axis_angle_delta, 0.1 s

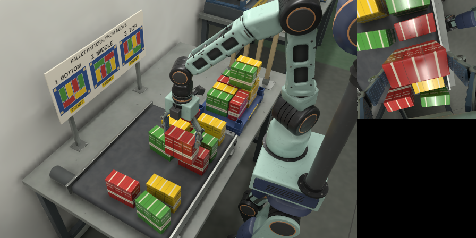R 366 110 221, 0 0 -100, -99 14 0, 113. Base. Camera 56 843 1065, 29 -66 -69, -91 -41 0

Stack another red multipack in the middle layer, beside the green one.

position: 2.7 -5.3 1.2; rotation: 1.00 0.05 -0.08 0.3; gripper: 10.0
base: 0.0 0.0 0.0
